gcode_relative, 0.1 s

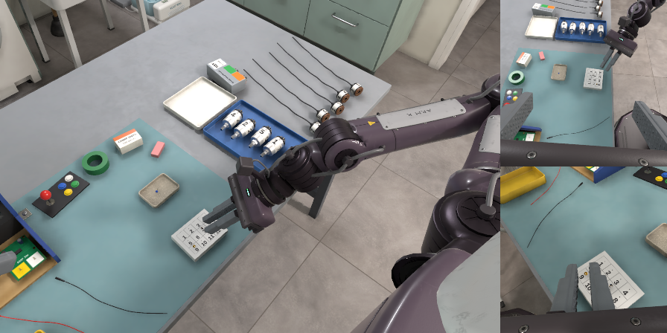R 427 -158 922, 49 62 -61, 78 -62 0, 12. L 513 118 1213, -1 -77 -64, -100 4 -3, 110. Camera 189 108 1574, 32 -52 -79, -81 -59 6

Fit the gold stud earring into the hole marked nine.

M2
